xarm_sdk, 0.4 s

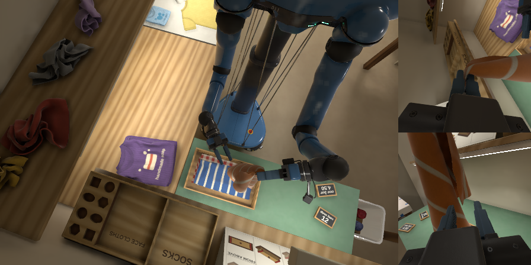R 557 -68 363, 75 66 -5, 66 -75 0, 35. L 621 44 626, 35 -85 -40, -16 37 -91, 7. Base. Camera 737 -143 1398, -26 -8 -96, -29 96 0
right.set_servo_cartesian([556.5, -67.7, 362.9, -179.6, -87.1, 40.7])
right.set_gripper_position(317)
left.set_servo_cartesian([620.8, 43.7, 626.2, -113.8, -0.1, -157.6])
left.set_gripper_position(59)
base.move(0.0, 0.0, 0.0)

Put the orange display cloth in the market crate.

right.set_servo_cartesian([578.5, -51.1, 361.2, -177.4, -87.3, 38.2])
left.set_servo_cartesian([621.3, 43.7, 625.9, -113.8, -0.1, -157.5])
left.set_gripper_position(52)
base.move(-0.1, 0.1, 0.0)
